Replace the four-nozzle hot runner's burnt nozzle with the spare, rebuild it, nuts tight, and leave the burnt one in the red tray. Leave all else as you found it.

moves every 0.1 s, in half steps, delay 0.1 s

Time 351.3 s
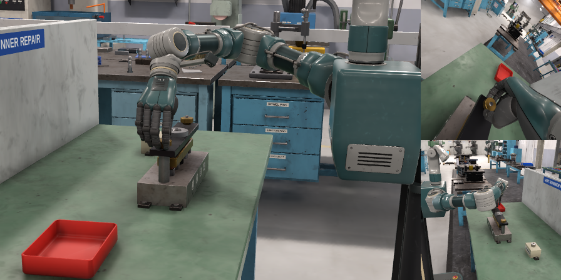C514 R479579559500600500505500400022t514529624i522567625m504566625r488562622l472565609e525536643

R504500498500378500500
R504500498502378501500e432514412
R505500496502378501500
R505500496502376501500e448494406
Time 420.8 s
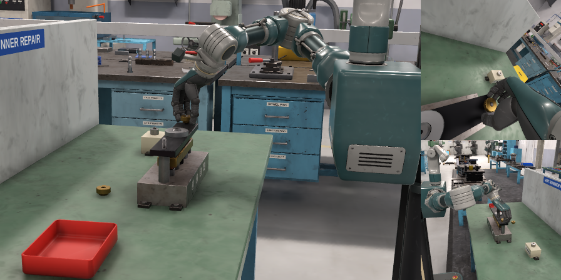C514 R488578619499600499459500591038t515520625i521574626m503574625r487574622l473576609e555520658

R500500500500624496500e418456439
R502500501500624496500t500504500i500496500m501497500r500497500l500498500e433454437
R502498501501622498500t500506500i500494500m501491500r500491500l500493500e447458441
R502496501501614498500t500506500i500494500m500490500r500495500l500490500
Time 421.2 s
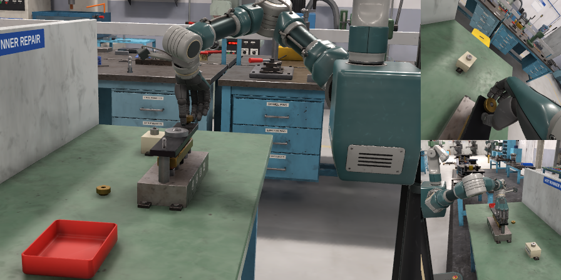C514 R488578620500600499541501591032t515523625i521570626m504570626r487570622l472573609e541512645

R503496499501574498500t500505500i500494500m500494500r500494500l500496500
R501500498500532500500t500502500i500494500m500500499r500496500l500496500
Rt501508498i499496499m500497499r500494500l500495500
R502500497500500500500t502516495i499493497m500495498
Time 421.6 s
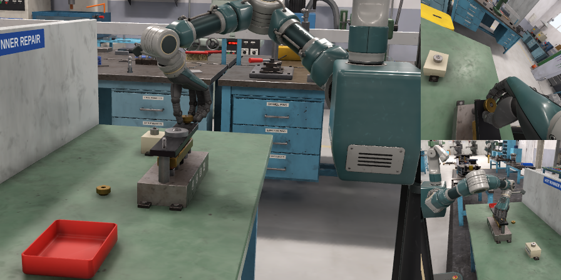C514 R488578620500600499569501572026t514526625i521566626m504567626r487563622l472566610e538511643

hold
Rt502516496i500491498m500494498r500498500l500498500
hold
R504498498500474500500e508492503
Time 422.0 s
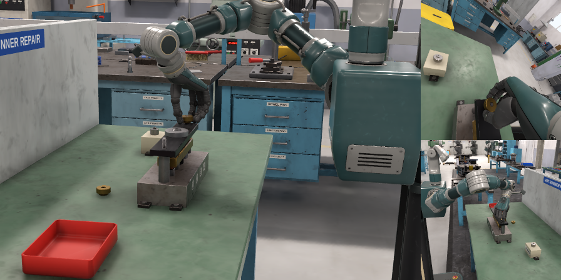C514 R488578620500600499569500573024t515527624i522566626m503566625r487560622l472562610e537511643

R502498497499430502500
R502498497499396502500
R502498497501382503500e556504538
R502498497501380503500t501518495i499490497
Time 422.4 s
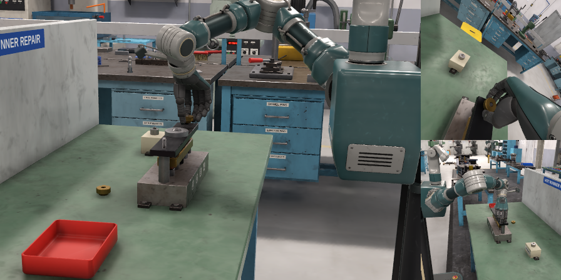C514 R488578620500600499515501599023t516527624i522566626m503565625r487560622l472562609e544511648

R503498495501380503500t501520494i499489496m501494498
R503500495499380502500t501522493i499487496
R503498495499378502500
R503498495499380502500
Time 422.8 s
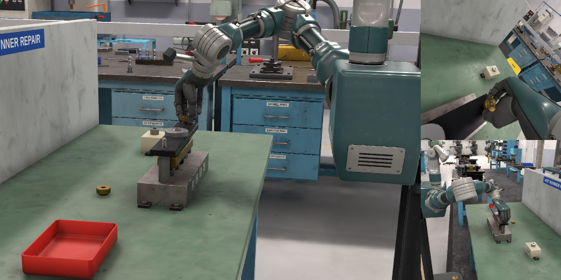C514 R488578619500600499437501578023t516528624i521567626m504565625r487560622l472562609e562520660

R503498495501382503500
R503498495501388503500
R505498496498394503500
R504498498499398502500
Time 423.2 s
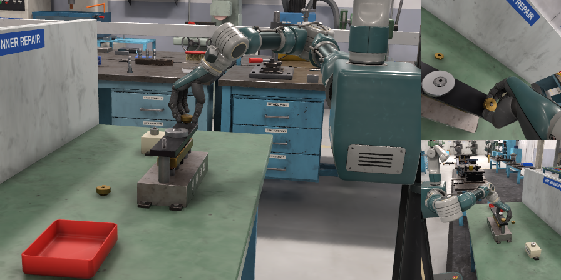C514 R489578619500600500401500512023t515528624i521567626m504566626r487560622l472562609e579535668

R504496498499400502500
R502496497501404503500
R501496498501404503500
R503496499501402503500
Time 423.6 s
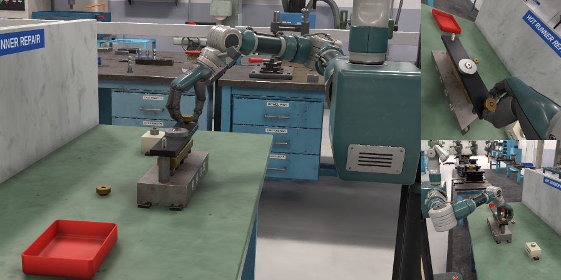C514 R489578620500600500415500447023t515528624i521567626m504566626r487560622l472562609e582540668

R501498498499398502500
R501498498499390502500
R501496498501384503500
R501498498501380503500t500520494m501493498
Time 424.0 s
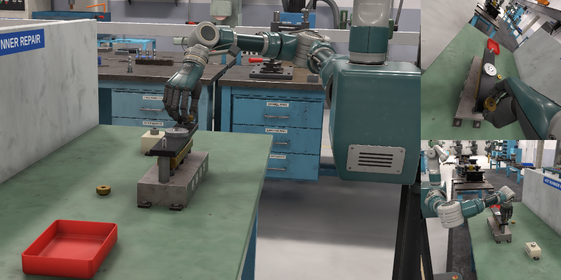C514 R489578620500600500473500404023t516528624i521567626m504566626r487560622l472562609e570537667

R501498498502378501500
R501498498502378501500e398482464
R501498498502378501500e402476457
R503498499502378501500
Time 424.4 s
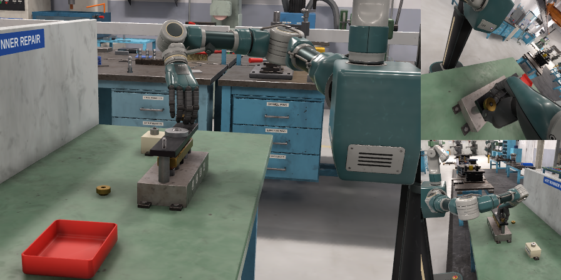C514 R489578620499600499553500415023t516528624i521567626m504566626r487560622l472562609e550534660

R501498498503378499500e421480453
R501498498503378499500e436452448
R501498498504388500500t500514496i499491497m500495498e455422443
R503498499504426500500t500504499i500497499m500498499e478438460
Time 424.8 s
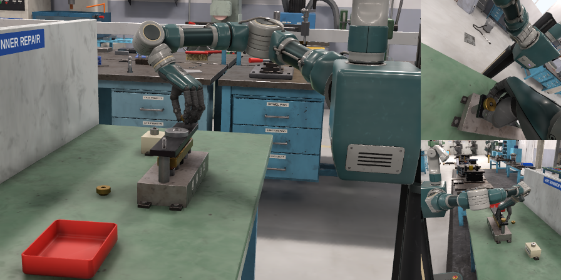C514 R488578620500600498598500480023t516528624i521567626m504566626r487560622l472562609e538525650

R503498499503466499500t500499500i500501500m500501500r500501500l500501500
Rt499499500i500501500m500502500r500502500l500502500
R502498501503508499500t499499500i500502500m500503500r500503500l500503500
R503498499503550499500t499498500i500502500m500503500r500503500l500503500e514502511
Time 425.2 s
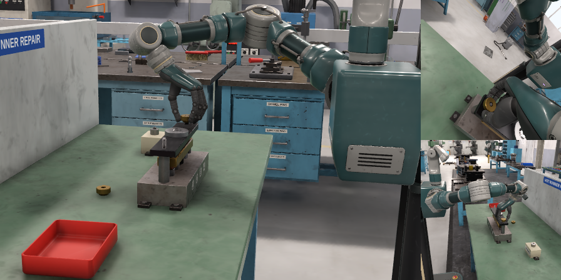C514 R488578620500600499600500493028t516526624i521569626m504568626r487562622l472564610e537521648

R506500499500592500500t500494500i500505500m500506500r500508500l500508500
R504500500500616500500t500494500r500511500l500511500e554510539
R504498500500622500500t500496500i500502500e568526550
R502496497501622498500e576544555
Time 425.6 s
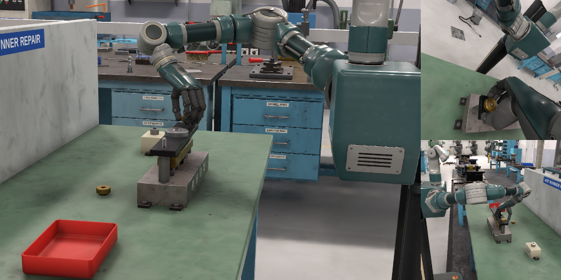C514 R489578620500600500572500430038t515520624i521574626m504574626r487572622l472574610e546524655

R505498496498622499500
R505500496498622499500m500500499
R505498496500622500500t500501500e606528538
R503496495500620500500
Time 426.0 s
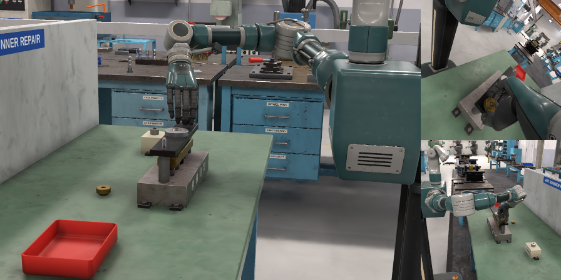C514 R489578620500600500496500400038t515520624i521573626m504574625r487574622l472575610e565532665

R502498494500618500500
R502500494498612499500
R502498494500606500500e561524508
R500498493500600500500
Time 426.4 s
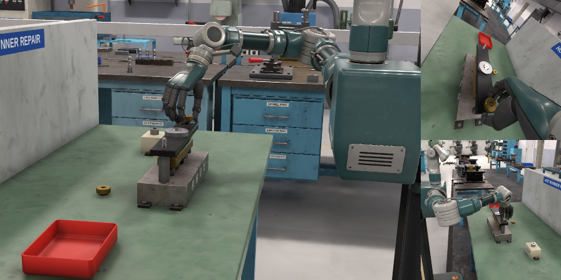C514 R489578620501600500427500432038t515521624i521573626m504574625r487574622l472575610e580537668

R500498493500596500500
R500500496498596499500e503512502
R499500497500598500500
R499500497501602498500e462484497
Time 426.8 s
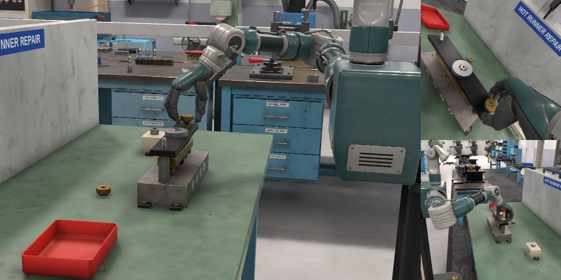C514 R489578619500600499400500492038t515521624i521573626m504574625r487574622l472575610e582538668

R499498497501606498500
R499500497499612497500
R498498499501616498500e404430465
R498500499502620497500e394420450
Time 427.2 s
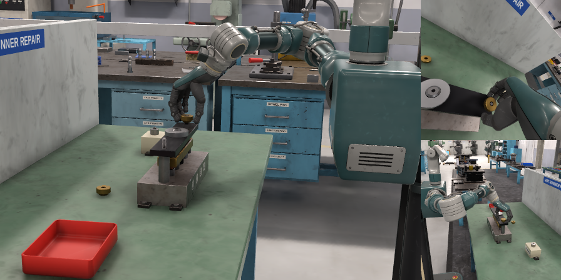C514 R489578619500600498422501563038t515521624i521573626m504574625r487574622l472575610e567528664

R500498500502622497500e396424439
R500498500502624497500
R502498501502622497500e412458440
R502500501500622496500t500501500i500498500m500499500r500498500e427460440
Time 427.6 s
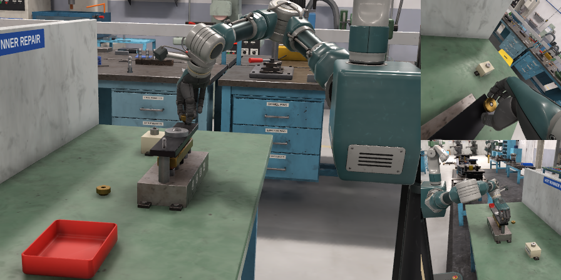C514 R488578619499600499494501600038t515521624i521573626m504574625r487574622l472575610e547516652

R502500501500622496500t500507500i500494500m500494500r500494500l500494500e443456440
R502498501501622498500t499505500i500494500m500489500l500490500e455468448
R503496499501588498500t499505500i500494500m500495500r500494500l500496500
R503496499500544500500t500504500i500494500m500495500r500495500l501496500
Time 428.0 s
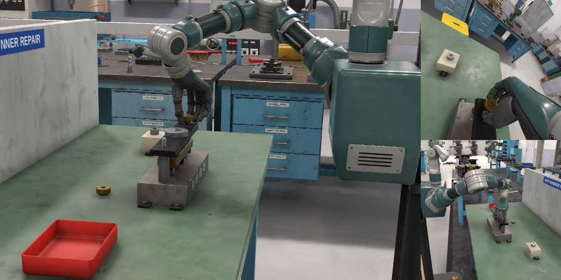C514 R488578620500600500565500576027t515525625i521568626m504567626r487567622l472568610e538510643

R502498497500510500500t501505499i500496499m500498499r500494500l501495500
R502498497t502513496i499493497m500496498
Rt503521493i499490496m500495497
Rt502521494i499489497m500494498
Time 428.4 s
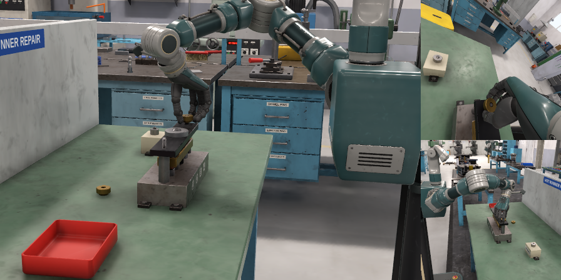C514 R488578620500600499568500573024t515528624i521567625m504566625r487562622l473563610e538510642

Rt502520494i499488497r500499500
Rm501493498
Ri499487496
R503498499500468500500
R504498498499422502500
R504498498499390502500e545498530
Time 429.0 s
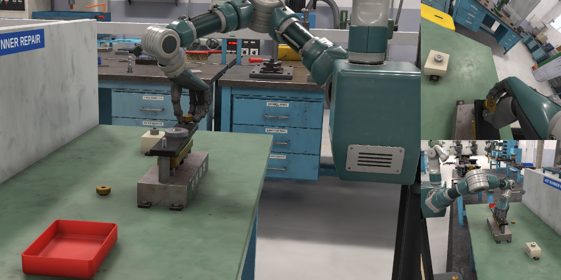C514 R488578620500600499558500582023t516528624i521566625m504566625r487561622l473563610e540510644

R503498495501382503500
R503498495501380503500
R503498495499380502500e584530558
R503498495499378502500e593556566
